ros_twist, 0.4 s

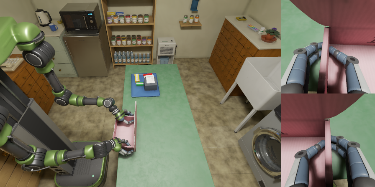R 564 -109 869, 75 -6 -66, 1 -99 10, 6, tips 0 -13 144, 12 10 145, -12 9 145. L 569 129 872, 77 5 -64, -3 -99 -11, 5, tips 0 8 144, 12 -15 145, -12 -12 146. Base. Camera 643 -489 1870, 0 67 -74, 100 -1 -1

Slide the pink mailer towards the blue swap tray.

right_twist: {linear: {x: 0.002, y: 0.002, z: 0.002}, angular: {x: 0.00, y: 0.00, z: 0.00}}
right_gripper: {position: 0.000}
right_thumb: {thumb_x: 0.000, thumb_y: 0.000, thumb_z: 0.000}
right_index: {index_x: 0.000, index_y: 0.000, index_z: 0.000}
right_middle: {middle_x: 0.000, middle_y: 0.000, middle_z: 0.000}
left_twist: {linear: {x: 0.000, y: 0.000, z: 0.004}, angular: {x: 0.00, y: 0.00, z: 0.00}}
left_gripper: {position: 0.000}
left_thumb: {thumb_x: 0.000, thumb_y: 0.000, thumb_z: 0.000}
left_index: {index_x: 0.000, index_y: 0.000, index_z: 0.000}
left_middle: {middle_x: 0.000, middle_y: 0.000, middle_z: 0.000}
cmd_vel: {linear: {x: 0.000, y: 0.000}, angular: {z: 0.000}}
